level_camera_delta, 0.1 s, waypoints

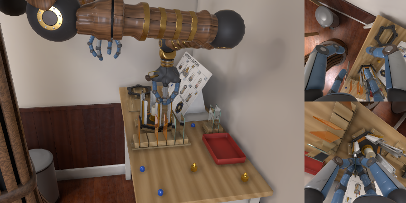R 77 541 1116, 0 100 1, 9 -1 100, 4, tips 0 -12 178, 11 1 178, 0 12 178, -11 0 178. L -244 393 1370, 0 100 0, 22 0 98, 95, tips 0 58 179, 58 1 178, 0 -57 178, -57 0 179. Camera 694, 1 44 90, 100 -3 0

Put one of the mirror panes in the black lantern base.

R500505500500499500496t501507495i488496493m496490494r510504494 L500500500500500499499t500500500i500500500m500500500r500500500
